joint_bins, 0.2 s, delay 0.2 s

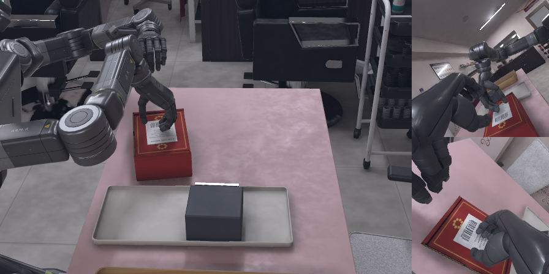R joints 111 12 -84 97 81 -88 80, 464 68 103, -25 6 -97, 96 13 -24, 30, tips 15 25 125, 21 69 125, 4 70 125, -12 70 122, -27 72 109. L joints 55 67 -29 106 148 -60 -60, 443 197 179, 11 -73 -67, -10 66 -74, 42, tips 15 -18 125, 21 -75 125, 4 -75 125, -12 -76 122, -28 -78 110. Torso joints 183. Base. Camera 643 -1274 908, -3 84 -54, 100 2 -3

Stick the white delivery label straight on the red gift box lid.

125 125 126 128 124 130 131 79 128 128 128 128 128 128 127 128 128 128 128 128 128 128 128 128 128 128 128 128 128 128 112 128 128 128 128 128 128 128 128 128 128 128 128 128 128 128 128 128 128 128
